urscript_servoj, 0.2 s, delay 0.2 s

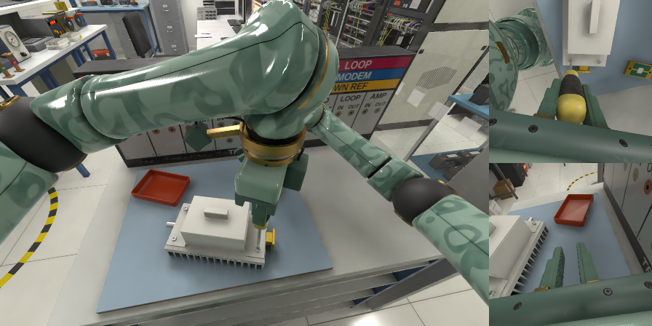R joints 65 26 -49 71 -95 88 86, 569 -54 128, -8 88 -46, 100 10 0, 20. L joints 100 -1 -72 105 147 -136 -138, 331 -61 224, -1 0 -100, 89 -45 -1, 29. Torso joints 302. Base. Head -7 44. Camera 162 -10 492, 71 -9 -70, -12 -99 0
servoj([1.1408, 0.4588, -0.8532, 1.2371, -1.6635, 1.5338, 1.4961]) # right
rq_move(209) # right
servoj([1.7437, -0.0112, -1.2644, 1.8382, 2.5721, -2.3684, -2.4167]) # left
rq_move(188) # left
set_torso([0.302])
set_base([0.000, 0.000, 0.0000])
set_head([-0.1236, 0.7702])

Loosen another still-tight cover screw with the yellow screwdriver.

servoj([1.1412, 0.4582, -0.8535, 1.2348, -1.6631, 1.5346, 1.4944]) # right
servoj([1.7364, -0.0084, -1.2807, 1.8474, 2.5404, -2.3416, -2.3700]) # left
rq_move(255) # left
